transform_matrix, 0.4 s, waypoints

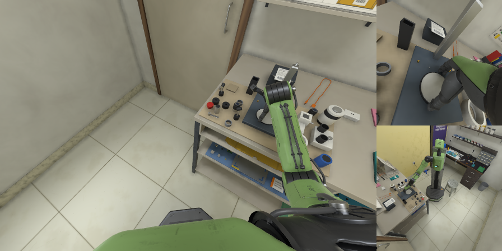R 517 -412 46, 1 -1 -100, 50 -87 1, 91, tips 15 -6 124, 24 101 126, 6 100 125, -10 40 66. Base. Camera 122 -8 574, 57 -6 -82, -11 -99 0
matrix: 0.867 0.497 0.011 0.517 0.498 -0.867 -0.006 -0.412 0.006 0.011 -1.000 0.046; gripper: 0.091; thumb: 0.015 -0.006 0.124; index: 0.024 0.101 0.126; middle: 0.006 0.100 0.125; ring: -0.010 0.040 0.066
base: 0.000 0.000 0.000

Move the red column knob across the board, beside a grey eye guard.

matrix: 0.868 0.497 0.010 0.520 0.497 -0.868 -0.008 -0.410 0.005 0.012 -1.000 0.052; gripper: 0.096; thumb: 0.015 -0.009 0.124; index: 0.024 0.103 0.126; middle: 0.006 0.103 0.125
